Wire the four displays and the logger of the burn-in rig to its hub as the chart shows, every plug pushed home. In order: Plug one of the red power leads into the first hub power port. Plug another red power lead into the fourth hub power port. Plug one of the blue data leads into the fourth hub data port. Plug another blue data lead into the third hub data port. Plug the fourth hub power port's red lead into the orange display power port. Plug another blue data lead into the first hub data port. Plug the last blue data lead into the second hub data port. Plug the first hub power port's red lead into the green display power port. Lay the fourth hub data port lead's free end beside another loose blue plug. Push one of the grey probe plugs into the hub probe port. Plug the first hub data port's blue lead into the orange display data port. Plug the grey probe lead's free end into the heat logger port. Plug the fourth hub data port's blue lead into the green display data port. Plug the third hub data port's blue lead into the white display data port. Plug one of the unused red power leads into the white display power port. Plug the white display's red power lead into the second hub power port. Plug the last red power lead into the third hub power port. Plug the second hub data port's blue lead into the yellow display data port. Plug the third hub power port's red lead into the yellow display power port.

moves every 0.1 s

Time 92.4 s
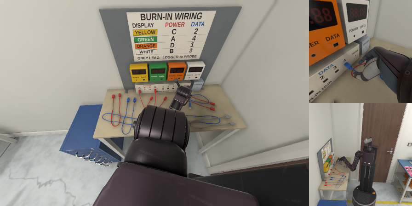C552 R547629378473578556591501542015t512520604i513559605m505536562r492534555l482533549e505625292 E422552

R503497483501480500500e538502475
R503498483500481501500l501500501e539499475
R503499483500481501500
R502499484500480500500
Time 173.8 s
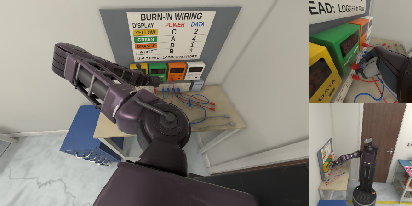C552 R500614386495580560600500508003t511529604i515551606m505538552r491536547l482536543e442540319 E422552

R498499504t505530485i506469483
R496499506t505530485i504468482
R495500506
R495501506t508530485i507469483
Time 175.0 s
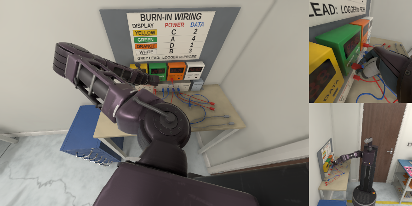C552 R499614388496580560600500507003t509530604i513552606m505538552r491536547l482536543e442540320 E422552

R494501508
hold
hold
hold
R494502508
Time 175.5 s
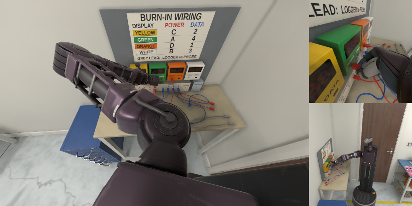C552 R499614388496580560600500507003t509530604i513552606m505538552r492536547l482536543e442539320 E422552

R493502509
R493502510
R493502511
hold
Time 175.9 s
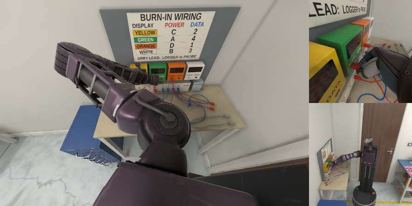C552 R499614389496580560600500507002t508531603i513553606m505538552r491536547l482536543e443540320 E422552

hold
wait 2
R497501503500499500500t504515494i503482493
R500500500500500500500t500499500i500499500
R500499500t500498500i500502500
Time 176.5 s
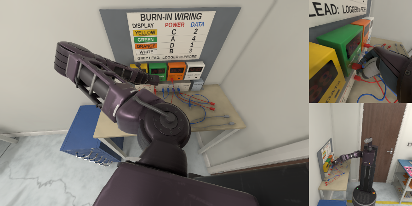C552 R499614389496580560600499507003t508530603i513554606m505538552r491536547l482536543e443539320 E422552

R499497499t500496500i500504500
R500490494t502491500i500507499m500500502r500500501l500500501
R504483488501500500500t503491501m500497504r500497503l500498504
R516484481501502500500t503494501i500502500m500498506r500499504l500499503
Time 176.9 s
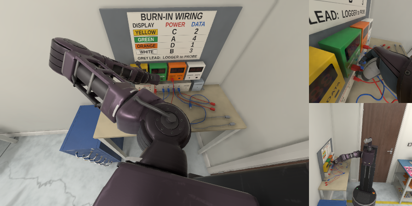C552 R500610386496580560600500507014t510522604i512560605m505537554r492536548l481535544e443536318 E422552

R530491478501504500500t502498501i500499500m500499506r500498504l501498504
R540498477501505500500t502500500m500501505r500499505l500500502
R545502477501506500500m500500502l500500502
R545503477501506500500t501500500i500499500m500500502r500501503l500500501
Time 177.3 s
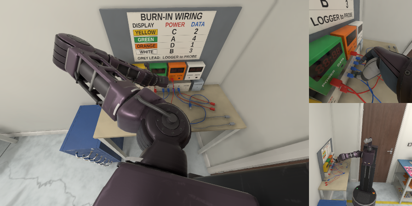C552 R515609377500579561600500501015t512520604i513560605m505536560r492533554l481534548e446536321 E422552

R545504477501506500500m500500502r500500501l500500501
R544508477501506500500r500500501
R544512477501506500500m500501501l501500501
R542517479501506500500l501499502
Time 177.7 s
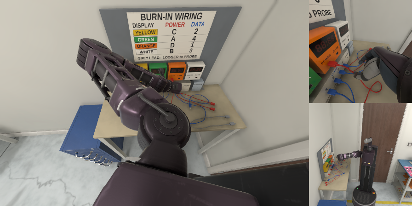C552 R533612368505578562600500492015t512520604i513559605m505536562r492534555l482534549e454542331 E422552

R541520479501506500500l501500501
R540522479501506500500l500499501
R540522479501505500500e537527521
R540524480501505500500
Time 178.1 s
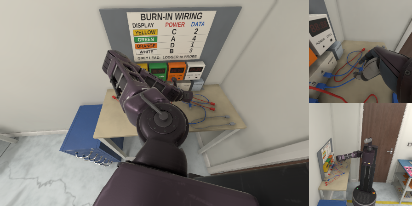C552 R551621360510577563599500484015t512520604i513559605m505537562r492534555l482533550e467555340 E422552

R537525481501505500500
R524524486500504500500
R512523492
R504522498500500500500e532492511
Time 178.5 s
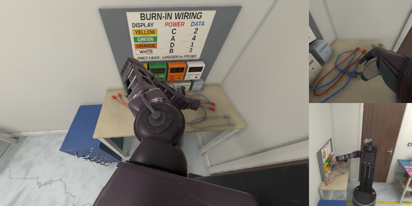C552 R562631354513576563598501479015t512520604i513559605m505537562r492534555l482532550e478565343 E422552

R502521499500500500500e559467519
R502521497e567468515
R502516496e546486506
Re520494502
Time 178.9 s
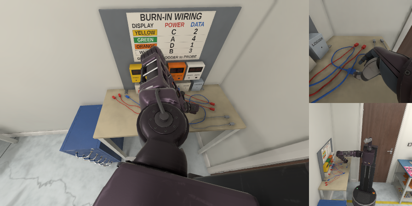C552 R562640354513576563598501479015t512520604i513559605m505537562r492534555l482532550e500555349 E422552

hold
hold
hold
hold
